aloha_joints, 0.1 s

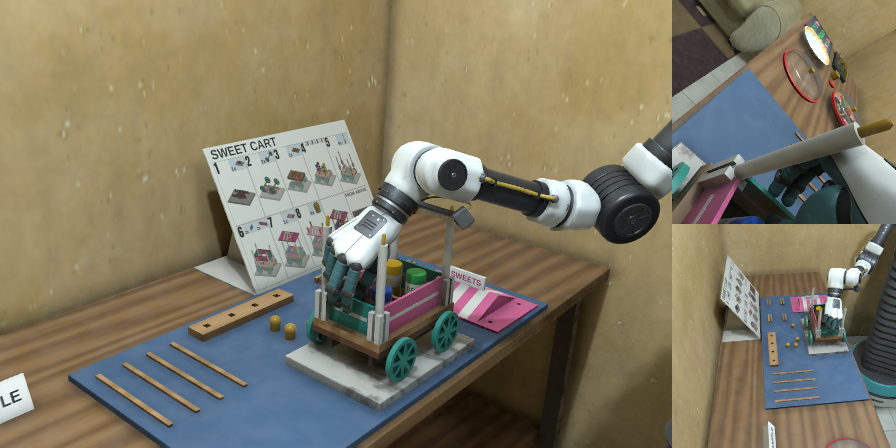R joints 24 16 84 25 -68 -37, 576 -328 143, 15 -21 -97, 86 51 2, 13, tips 15 33 124, 24 61 126, 6 61 125, -10 41 65, -22 40 59. Torso joints 448. Base. Camera 928 579 617, -32 -88 -34, -95 32 3
[0.414, 0.276, 1.461, 0.432, -1.188, -0.654, 0.14, 0.015, 0.033, 0.124, 0.024, 0.061, 0.126, 0.006, 0.061, 0.125, -0.010, 0.041, 0.065, -0.022, 0.040, 0.059, 0.448, 0.000, 0.000, 0.000]

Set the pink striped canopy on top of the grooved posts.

[0.415, 0.276, 1.464, 0.432, -1.192, -0.653, 0.14, 0.015, 0.033, 0.124, 0.024, 0.061, 0.126, 0.006, 0.060, 0.125, -0.010, 0.040, 0.066, -0.021, 0.039, 0.059, 0.448, 0.000, 0.000, 0.000]
